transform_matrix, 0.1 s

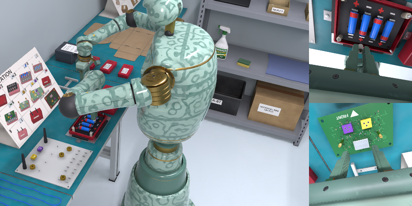R 500 -259 64, 1 0 -100, 13 99 0, 48. L 348 51 85, 0 1 -100, -12 -99 -1, 11. Base. Camera -62 1337 1226, 8 -79 -61, -98 -18 10
right matrix: -0.992 0.126 0.009 0.500 0.126 0.992 -0.001 -0.259 -0.009 0.000 -1.000 0.064; gripper: 0.048
left matrix: 0.993 -0.117 0.003 0.348 -0.117 -0.993 0.011 0.051 0.002 -0.011 -1.000 0.085; gripper: 0.011
base: 0.000 0.000 0.000

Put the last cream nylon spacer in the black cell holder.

right matrix: -0.992 0.126 0.009 0.500 0.126 0.992 -0.001 -0.259 -0.010 0.000 -1.000 0.064
left matrix: 0.993 -0.117 0.003 0.332 -0.117 -0.993 -0.001 0.002 0.003 0.001 -1.000 0.085; gripper: 0.000
